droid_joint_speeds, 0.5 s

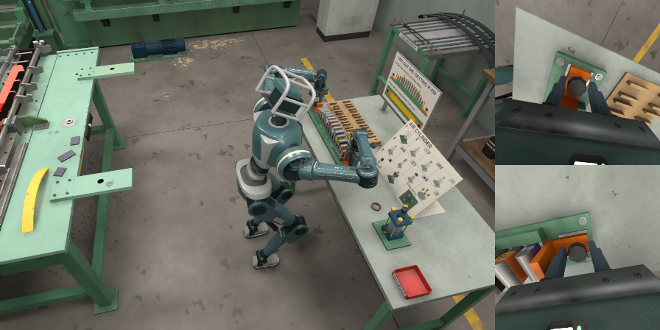R joints 105 38 -102 111 -81 83 -109, 417 -128 906, 1 0 -100, 1 -100 0, 42. L joints 112 73 -111 98 -84 90 122, 433 415 907, -1 0 -100, 99 13 -1, 42. Torso joints 308. Base. Camera -416 -1195 2229, 16 66 -73, 97 -24 -1

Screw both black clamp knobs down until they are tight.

[0.00, -0.01, 0.00, 0.00, 0.00, 0.00, -0.02, 1.00, 0.00, 0.00, 0.00, 0.00, 0.00, 0.00, 0.02, 0.98, 0.000, 0.000, 0.000, 0.000]
